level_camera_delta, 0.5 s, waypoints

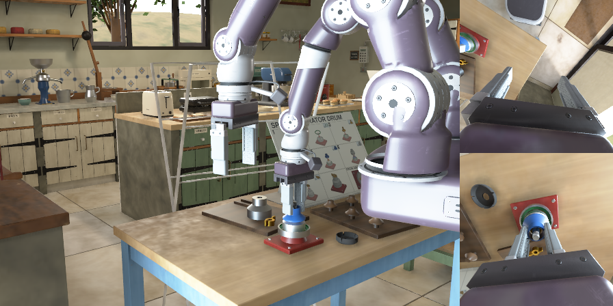R 159 380 1179, 1 100 -1, -79 0 -61, 32. L 10 204 921, 0 100 0, -55 0 -84, 94. Base. Camera 1315, 0 20 98, 100 1 0

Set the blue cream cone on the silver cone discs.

R500509500500500500517 L500500500500500500500 B500500500
